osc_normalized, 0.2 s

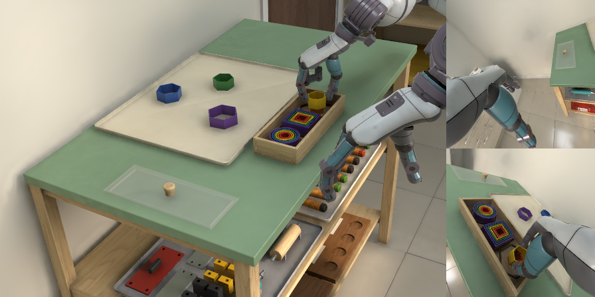R 611 -195 66, 1 0 -100, 99 17 1, 24, tips 22 28 153, 22 89 155, 9 56 79. L 469 442 257, 0 0 -100, -94 -35 0, 119, tips 22 14 152, 30 -130 154, 6 -130 154. Base. Camera 492 1254 843, 22 -81 -54, -97 -22 -6

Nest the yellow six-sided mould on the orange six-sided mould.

[0.000, 0.000, -0.032, 0.000, 0.000, -0.007, 0.85, 0.000, 0.000, 0.000, 0.000, 0.000, 0.000, 0.000, 0.000, 0.000, 0.000, 0.000, 0.000, 0.000, 0.000, 0.000, -1.00, 0.000, 0.000, 0.000, 0.000, 0.000, 0.000, 0.000, 0.000, 0.000, 0.000, 0.000, 0.000]
